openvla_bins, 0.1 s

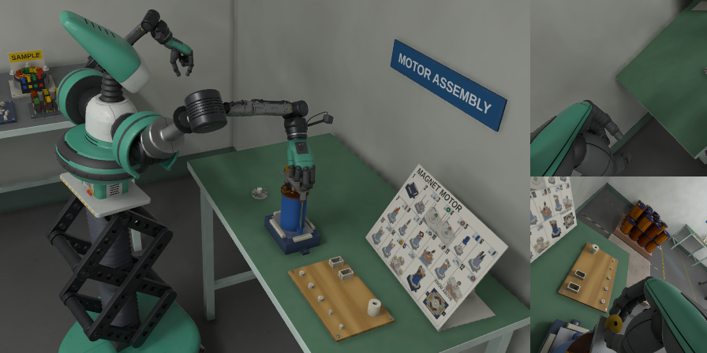R 115 24 1680, -5 84 54, 23 54 -81, 18, tips 17 27 124, 24 60 124, 6 60 124, -10 42 57, -22 41 52. L -304 -385 2098, -4 84 54, -96 10 -24, 8, tips 15 -31 124, 15 -63 126, 7 -44 74, -10 -40 66, -22 -39 59. Base. Camera 1161, 3 -84 -54

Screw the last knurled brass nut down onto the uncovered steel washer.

128 128 128 126 166 152 6 128 128 128 128 128 128 128 128 128 128 128 128 128 128 128 128 128 128 128 128 128 19 128 128 128 128 128 128 128 128 128 128 128 128 128 128 128 128 128 128
